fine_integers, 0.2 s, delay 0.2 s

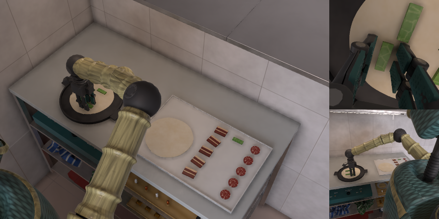R 686 299 29, -1 -1 -100, 100 2 -1, 32. Camera -16 -600 1340, 51 35 -78, 55 -83 -1
68644,29903,2886,-21990,-22433,119,3217

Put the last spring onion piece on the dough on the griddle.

68751,29593,4963,-21991,-22434,119,3218
